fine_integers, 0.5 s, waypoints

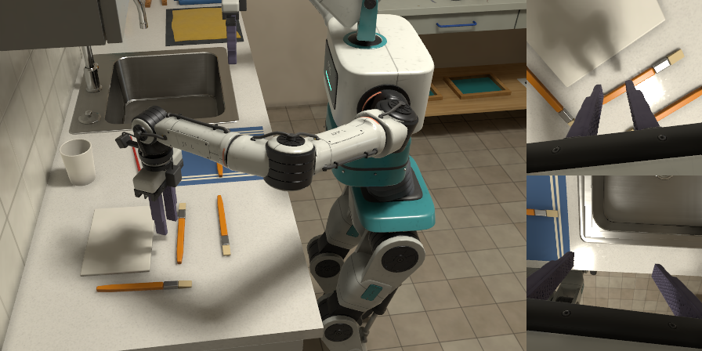R 387 -333 192, 0 0 -100, 0 -100 0, 128. L 537 284 66, -1 -1 -100, -38 -92 1, 37. Base. Camera 354 1242 923, -3 -79 -61, -100 4 0
38734,-33251,19247,-31410,4,1,12800,53681,28418,6583,30714,-6133,-63,3727,0,0,0

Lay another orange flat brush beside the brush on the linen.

38736,-33225,19290,-31414,2,2,12800,57680,41510,6403,31439,402,-25,4127,-13,0,1
